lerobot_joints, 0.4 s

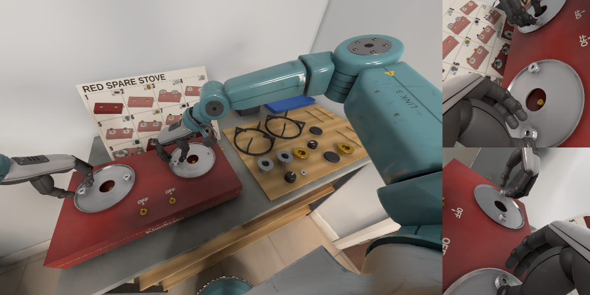R joints 117 33 -110 106 96 -31 6, 505 -13 928, 1 12 -99, 41 91 12, 23, tips 15 28 124, 24 66 125, 6 65 125. L joints 127 64 -119 116 96 -46 -4, 501 237 928, 2 8 -100, -62 78 5, 23, tips 16 -28 124, 24 -66 125, 6 -66 125. Torso joints 220. Base. Head -23 46. Camera 179 -31 1275, 64 -27 -72, -39 -92 0
{"right_j1.pos": 116.6, "right_j2.pos": 32.8, "right_j3.pos": -110.3, "right_j4.pos": 106.3, "right_j5.pos": 96.5, "right_j6.pos": -31.4, "right_j7.pos": 6.3, "right_grip.pos": 24, "right_thumb_x.pos": 15.1, "right_thumb_y.pos": 27.7, "right_thumb_z.pos": 124.5, "right_index_x.pos": 23.6, "right_index_y.pos": 65.7, "right_index_z.pos": 125.1, "right_middle_x.pos": 6.3, "right_middle_y.pos": 65.3, "right_middle_z.pos": 124.9, "left_j1.pos": 127.2, "left_j2.pos": 63.7, "left_j3.pos": -118.8, "left_j4.pos": 115.5, "left_j5.pos": 95.8, "left_j6.pos": -45.8, "left_j7.pos": -3.5, "left_grip.pos": 24, "left_thumb_x.pos": 15.7, "left_thumb_y.pos": -28.1, "left_thumb_z.pos": 124.2, "left_index_x.pos": 23.7, "left_index_y.pos": -65.8, "left_index_z.pos": 125.0, "left_middle_x.pos": 6.1, "left_middle_y.pos": -66.0, "left_middle_z.pos": 125.1, "t1.pos": 220.4, "forward.pos": 0.0, "left.pos": 0.0, "turn_left.pos": 0.0, "pan.pos": -22.8, "tilt.pos": 45.8}

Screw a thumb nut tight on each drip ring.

{"right_j1.pos": 97.8, "right_j2.pos": 29.1, "right_j3.pos": -86.2, "right_j4.pos": 88.6, "right_j5.pos": 117.0, "right_j6.pos": -58.3, "right_j7.pos": -47.9, "right_grip.pos": 24, "right_thumb_x.pos": 15.4, "right_thumb_y.pos": 27.2, "right_thumb_z.pos": 124.6, "right_index_x.pos": 23.6, "right_index_y.pos": 65.8, "right_index_z.pos": 125.1, "right_middle_x.pos": 6.3, "right_middle_y.pos": 65.0, "right_middle_z.pos": 124.8, "left_j1.pos": 125.3, "left_j2.pos": 62.4, "left_j3.pos": -116.5, "left_j4.pos": 126.7, "left_j5.pos": 63.2, "left_j6.pos": -57.2, "left_j7.pos": 52.1, "left_grip.pos": 24, "left_thumb_x.pos": 15.5, "left_thumb_y.pos": -28.0, "left_thumb_z.pos": 124.2, "left_index_x.pos": 23.7, "left_index_y.pos": -65.0, "left_index_z.pos": 125.7, "left_middle_x.pos": 6.0, "left_middle_y.pos": -65.3, "left_middle_z.pos": 125.1, "t1.pos": 221.8, "forward.pos": 0.0, "left.pos": -0.1, "turn_left.pos": 0.0, "pan.pos": -22.7, "tilt.pos": 45.8}
